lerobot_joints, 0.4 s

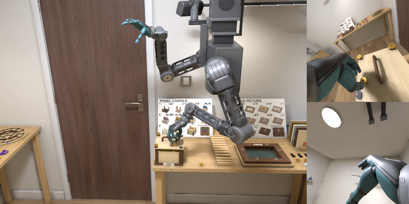R joints 61 7 -34 119 19 -56 50, 503 91 834, 53 77 -34, 48 6 88, 96, tips 15 -12 123, 21 106 124, 4 106 125, -13 107 122. L joints -26 15 -46 126 -44 -84 69, 265 77 173, 1 0 -100, -92 -39 -1, 29, tips 15 -25 124, 24 -69 125, 6 -69 126, -10 -40 66. Torso joints 653. Base. Camera 210 1599 992, 11 -93 -35, -99 -11 -3
{"right_j1.pos": 61.0, "right_j2.pos": 6.9, "right_j3.pos": -33.8, "right_j4.pos": 119.0, "right_j5.pos": 19.2, "right_j6.pos": -56.3, "right_j7.pos": 50.1, "right_grip.pos": 100, "right_thumb_x.pos": 15.0, "right_thumb_y.pos": -12.1, "right_thumb_z.pos": 123.1, "right_index_x.pos": 21.1, "right_index_y.pos": 105.7, "right_index_z.pos": 124.2, "right_middle_x.pos": 4.0, "right_middle_y.pos": 106.3, "right_middle_z.pos": 125.3, "right_ring_x.pos": -12.5, "right_ring_y.pos": 106.7, "right_ring_z.pos": 121.6, "left_j1.pos": -25.6, "left_j2.pos": 14.6, "left_j3.pos": -46.4, "left_j4.pos": 125.9, "left_j5.pos": -43.8, "left_j6.pos": -83.9, "left_j7.pos": 68.6, "left_grip.pos": 30, "left_thumb_x.pos": 15.0, "left_thumb_y.pos": -24.9, "left_thumb_z.pos": 124.3, "left_index_x.pos": 23.7, "left_index_y.pos": -68.7, "left_index_z.pos": 125.2, "left_middle_x.pos": 6.3, "left_middle_y.pos": -69.1, "left_middle_z.pos": 125.5, "left_ring_x.pos": -9.9, "left_ring_y.pos": -40.0, "left_ring_z.pos": 65.8, "t1.pos": 653.3, "forward.pos": 0.0, "left.pos": 0.0, "turn_left.pos": 0.0}

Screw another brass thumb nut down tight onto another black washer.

{"right_j1.pos": 61.0, "right_j2.pos": 6.9, "right_j3.pos": -33.8, "right_j4.pos": 119.1, "right_j5.pos": 19.2, "right_j6.pos": -56.3, "right_j7.pos": 50.1, "right_grip.pos": 100, "right_thumb_x.pos": 14.9, "right_thumb_y.pos": -12.0, "right_thumb_z.pos": 123.1, "right_index_x.pos": 21.1, "right_index_y.pos": 105.6, "right_index_z.pos": 124.3, "right_middle_x.pos": 3.9, "right_middle_y.pos": 106.3, "right_middle_z.pos": 125.3, "right_ring_x.pos": -12.6, "right_ring_y.pos": 106.7, "right_ring_z.pos": 121.6, "left_j1.pos": -23.5, "left_j2.pos": 12.1, "left_j3.pos": -47.3, "left_j4.pos": 123.6, "left_j5.pos": -45.9, "left_j6.pos": -90.0, "left_j7.pos": 75.7, "left_grip.pos": 30, "left_thumb_x.pos": 15.4, "left_thumb_y.pos": -24.5, "left_thumb_z.pos": 124.3, "left_index_x.pos": 23.7, "left_index_y.pos": -68.9, "left_index_z.pos": 125.3, "left_middle_x.pos": 6.2, "left_middle_y.pos": -68.5, "left_middle_z.pos": 125.6, "left_ring_x.pos": -9.9, "left_ring_y.pos": -40.1, "left_ring_z.pos": 65.8, "t1.pos": 653.5, "forward.pos": -0.1, "left.pos": 0.0, "turn_left.pos": 0.0}
